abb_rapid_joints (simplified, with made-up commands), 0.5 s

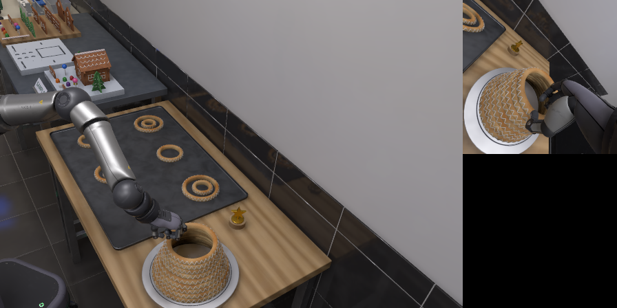R joints 148 63 -103 68 -89 56 94, 40 -737 151, 0 1 -100, 51 -86 0, 13, tips 14 21 91, 14 57 92, 6 37 62, -8 34 55. Torso joints 773. Base. Camera -652 -1095 1022, 77 23 -60, 35 -93 9
MoveAbsJ [147.8,63.2,-103.4,67.5,-89.0,55.8,93.7], v10, fine, tool0;
g_MoveTo 13.0;
Set_thumb [14.2,21.4,90.7];
Set_index [14.3,57.4,91.5];
Set_middle [5.7,36.6,61.9];
Set_ring [-8.2,33.6,55.1];
Set_torso [773.1];
Set_base [0.0,0.0,0.0];

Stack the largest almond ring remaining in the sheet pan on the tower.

MoveAbsJ [143.0,50.3,-85.2,79.2,-92.7,48.7,86.5], v300, fine, tool0;
g_MoveTo 13.3;
Set_thumb [13.9,21.4,90.7];
Set_middle [5.7,36.8,61.3];
Set_ring [-8.2,33.6,55.2];
Set_base [-0.1,-0.1,0.0];
